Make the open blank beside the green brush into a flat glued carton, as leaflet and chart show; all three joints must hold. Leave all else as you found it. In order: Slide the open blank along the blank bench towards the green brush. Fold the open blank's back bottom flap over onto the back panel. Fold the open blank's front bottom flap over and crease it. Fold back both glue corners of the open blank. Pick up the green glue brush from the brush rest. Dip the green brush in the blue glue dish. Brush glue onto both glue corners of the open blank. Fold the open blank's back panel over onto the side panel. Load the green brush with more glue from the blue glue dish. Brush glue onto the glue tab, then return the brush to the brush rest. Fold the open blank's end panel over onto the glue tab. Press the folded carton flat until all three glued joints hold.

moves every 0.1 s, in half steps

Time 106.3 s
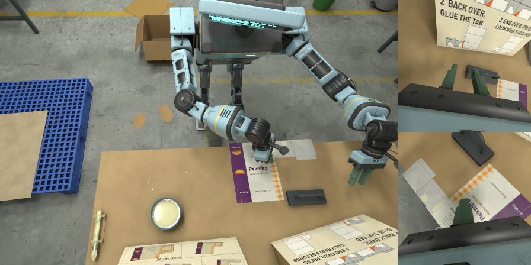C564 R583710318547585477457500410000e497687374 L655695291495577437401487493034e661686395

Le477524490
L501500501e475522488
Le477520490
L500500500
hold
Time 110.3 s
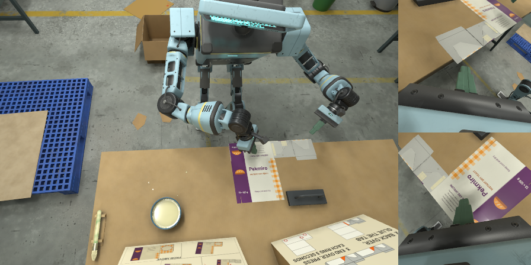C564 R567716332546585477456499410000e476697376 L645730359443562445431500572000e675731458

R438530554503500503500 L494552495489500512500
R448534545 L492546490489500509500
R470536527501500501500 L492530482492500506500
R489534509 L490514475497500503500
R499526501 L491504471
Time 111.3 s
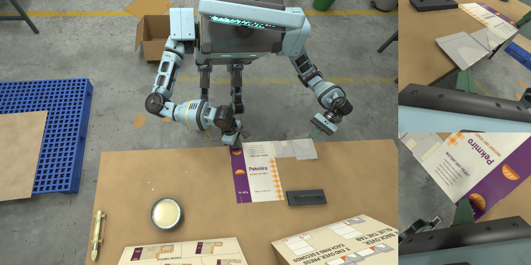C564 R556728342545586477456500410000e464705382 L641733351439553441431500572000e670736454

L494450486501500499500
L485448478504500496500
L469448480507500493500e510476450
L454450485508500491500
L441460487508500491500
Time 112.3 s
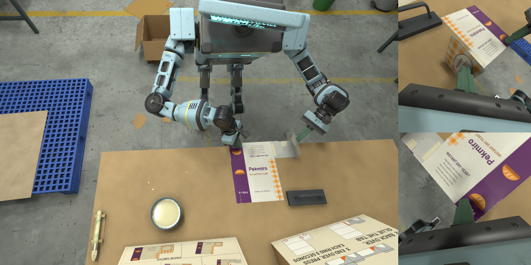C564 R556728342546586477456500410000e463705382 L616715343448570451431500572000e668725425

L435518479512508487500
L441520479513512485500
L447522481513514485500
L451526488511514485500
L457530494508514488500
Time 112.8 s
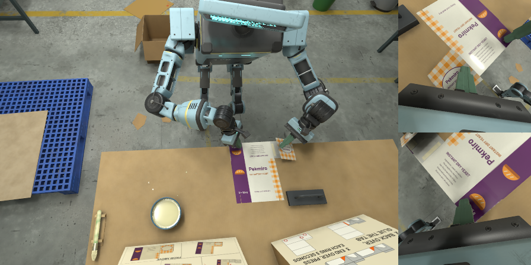C564 R556728342546586477456500410000e463705382 L601720338454581463438500578000e659721411

L463532496508514491500
L477530498505508494500
L491526498e489514503
L500520500
L501514499
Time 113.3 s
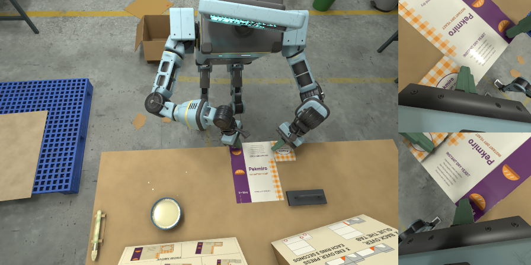C564 R556728342546586477456500410000e463705382 L595729338456585471444500583000e654723409

L501512499
L500512500
L500512500
L500516500
hold
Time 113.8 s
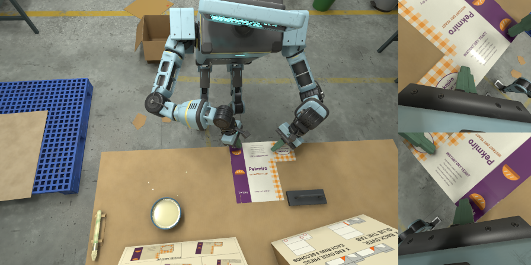C564 R556728342546586477456499410000e463705382 L595730338456584470444501583000e655723410

hold
L500516500
hold
hold
hold
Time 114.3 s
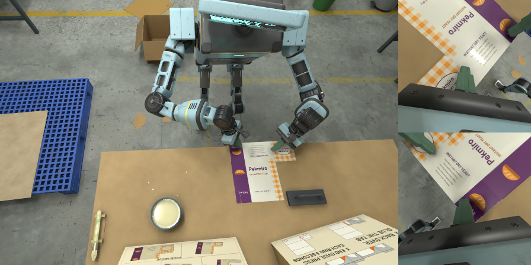C564 R556728342546586477456499410000e463705382 L595730338456584469444501583000e655723410

hold
hold
hold
hold
hold
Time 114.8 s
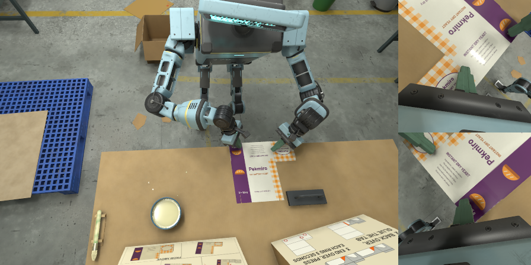C564 R556728342546586477456499410000e463705382 L595730338456584469444501583000e655723410

hold
hold
hold
hold
hold
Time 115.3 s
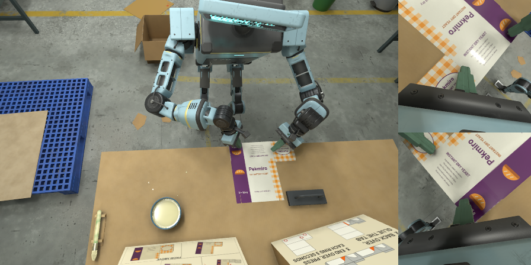C564 R556728342546586477456499410000e463705382 L595730338456584469444501583000e655723410

hold
hold
hold
hold
hold
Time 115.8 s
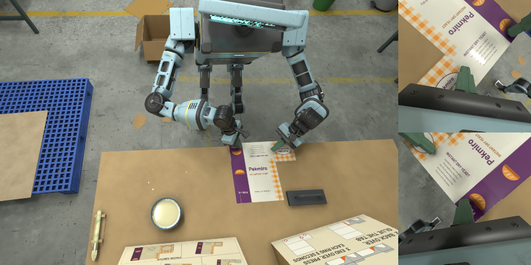C564 R556728342546586477456499410000e463705382 L595730338456584469444501583000e655723410

hold
hold
hold
hold
hold
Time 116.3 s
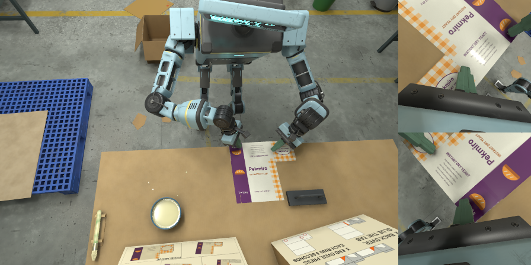C564 R556728342546586477456499410000e463705382 L595730338456584469444501583000e655723410

hold
hold
hold
hold
hold
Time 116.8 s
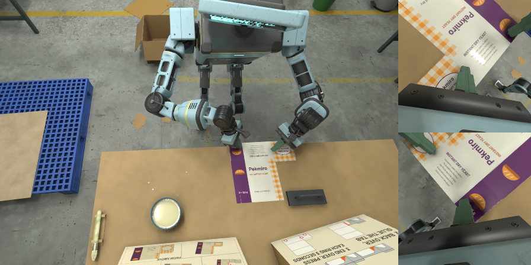C564 R556728342546586477456499410000e463705382 L595730338456584469444501583000e655723410

hold
hold
hold
hold
L500514500
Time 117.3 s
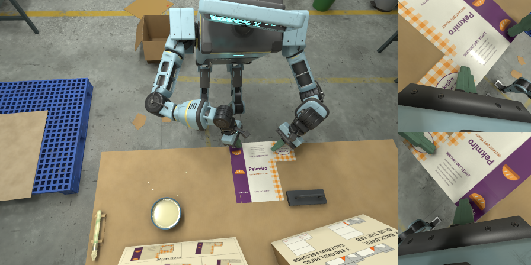C564 R556728342546586477456499410000e463705382 L595730338456584469444501583000e655723410

L500500500
L504484501
L522478509
L541482521
L552494526
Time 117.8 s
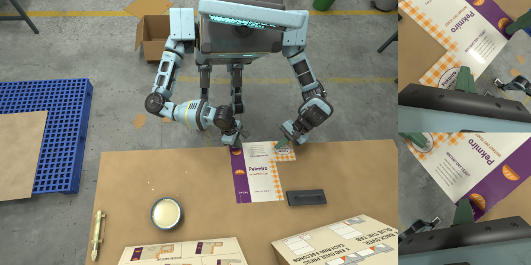C564 R556728342546586477456500410000e463705382 L600726340456585470444500583000e658722411

L552498526
L539510519
L525518512
L510520504
L503518500
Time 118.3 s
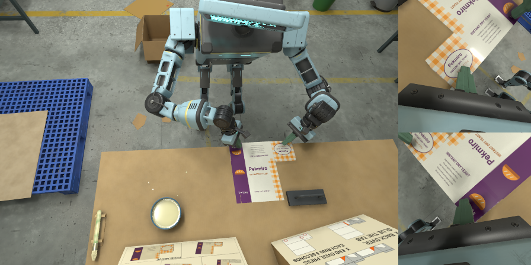C564 R556728342546586477456500410000e463705382 L609728345456585470444500583000e665722418

L500520500
L499518499
L499518499
hold
hold
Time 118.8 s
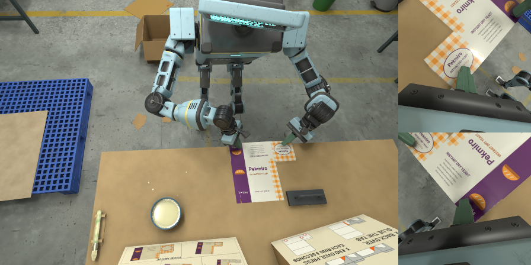C564 R556728342546586477456499410000e463705382 L609730345456584469444501583000e665723419

hold
hold
hold
hold
hold
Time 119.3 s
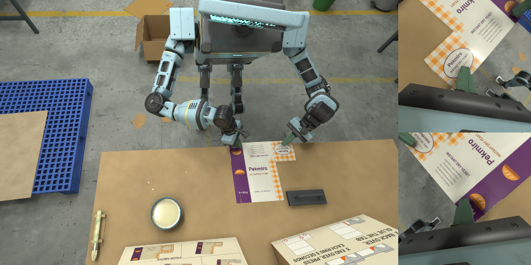C564 R556728342546586477456499410000e463705382 L609730345456584469444501583000e665723419

hold
hold
hold
hold
hold
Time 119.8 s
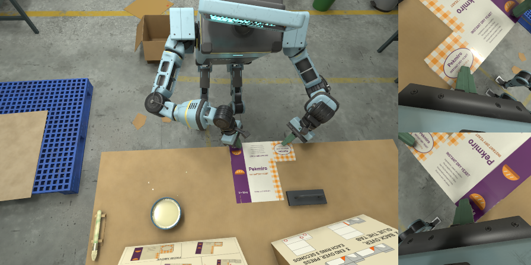C564 R556728342546586477456499410000e463705382 L609730345456584469444501583000e665723419

hold
hold
hold
hold
L500518500
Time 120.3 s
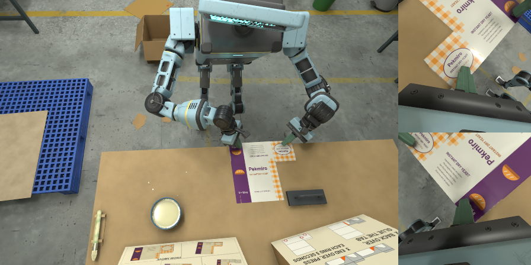C564 R556728342546586477456499410000e463705382 L609730345456584469444501583000e665723419

hold
hold
hold
hold
hold
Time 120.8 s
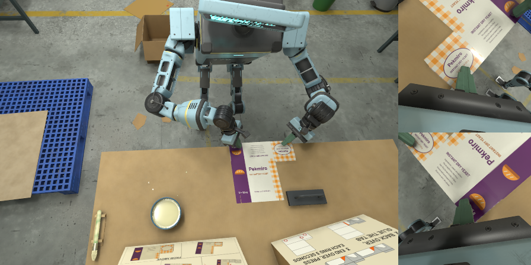C564 R556728342546586477456499410000e463705382 L609730345455584469444501583000e665723419

hold
hold
hold
hold
hold
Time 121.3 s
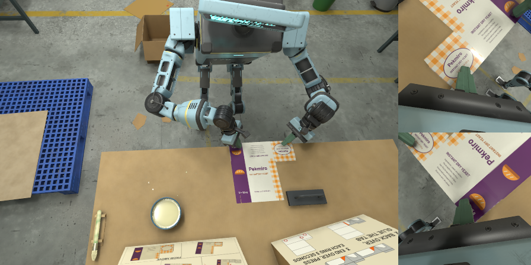C564 R556728342546586477456499410000e463705382 L609730345455584469444501583000e665723419

hold
hold
hold
hold
hold
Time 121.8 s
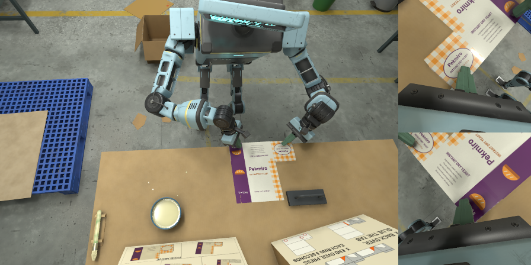C564 R556728342546586477456499410000e463705382 L609730345455584469444501583000e665723419

hold
hold
hold
R500512500 L499516499
R500500500 L500506500
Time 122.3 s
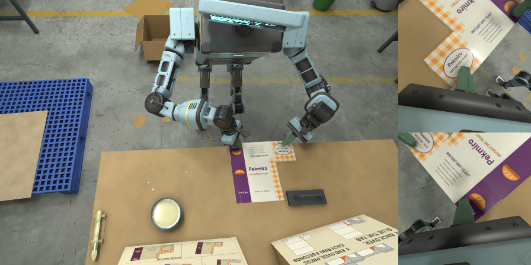C564 R556728342546586477456499410000e463705382 L609730345456584469444501583000e665723419

R500486500 L500490500
R500466500 L500470500
R500456500 L500456500e493486481
R500470500 L500472500
L499492499
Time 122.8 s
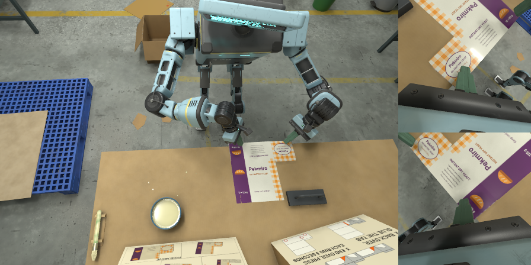C564 R556721342545586478456500410000e464701380 L609723345456585470444500583000e665720416

hold
L500500500
hold
hold
hold
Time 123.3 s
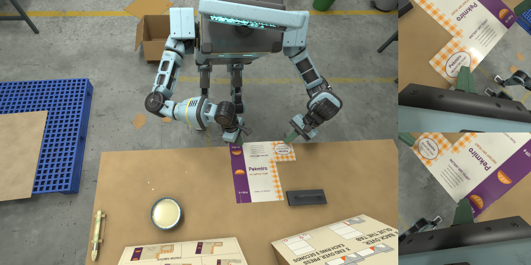C564 R556721342545586478456500410000e464701380 L609723345456585471444500583000e664720416

hold
hold
R484476512500500500540 L516476515500500500540e520484505
R465450527500500500540 L534450531500500500540e546460515
R451436536500500500540 L545436543499500499540e552454523
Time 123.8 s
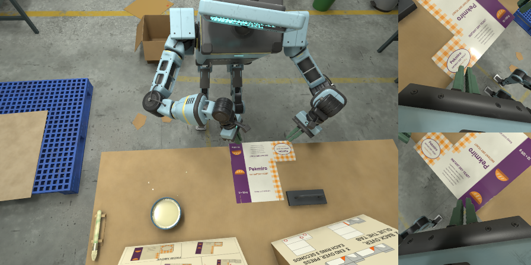C564 R553715344545586478456500410014e461699380 L612718348456585470444500583013e669716417

R444438541500500500540 L551438548500502500540e555450531
R436444541500500500540 L556444551500502500540e562446545
R433450544501500501540 L561450552500500500540e556452551
R442456540501500501540 L553458546500500500540
R455468529501500501538 L541470535501502499539
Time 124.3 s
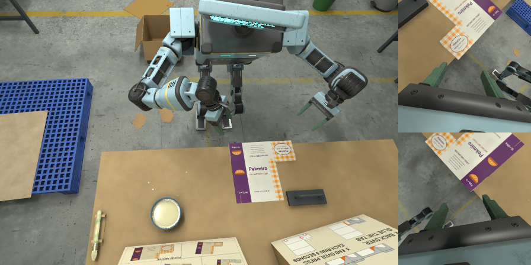C564 R536700356545586477455500410086e447692385 L627703361456585470444501583085e684704429

R475484515 L524484519
L506496505501500501500
hold
hold
hold
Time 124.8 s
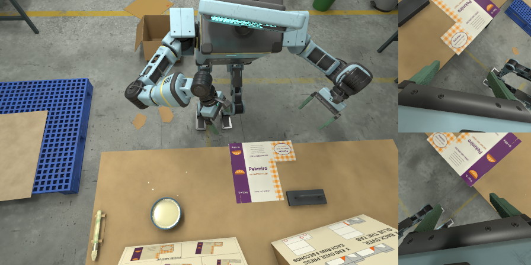C564 R533698358545587478455500410110e445691386 L630700364456585471444500583110e685702431

hold
hold
hold
hold
hold
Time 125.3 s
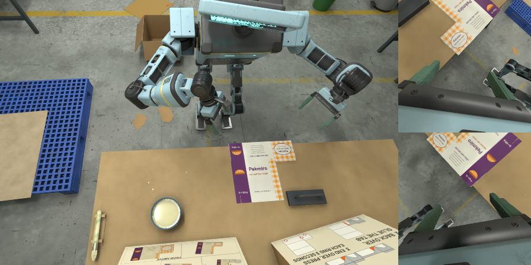C564 R533698358545587478455500410110e445691386 L630700364456585471444500583110e685702431

hold
hold
hold
hold
hold
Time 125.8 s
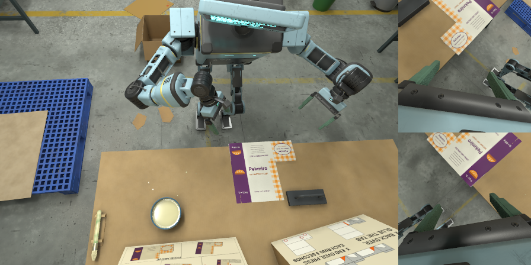C564 R533698358545587478455500410110e445691386 L630700364456585471444500583110e685702431

hold
hold
hold
hold
hold
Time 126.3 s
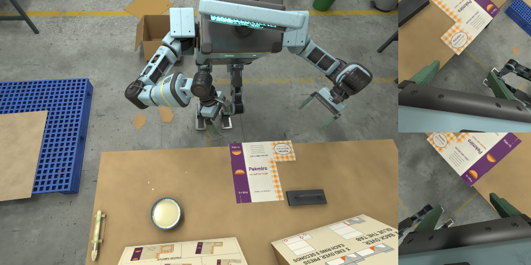C564 R533698358545587478455500410110e445691386 L630700364456585471444500583110e685702431

done
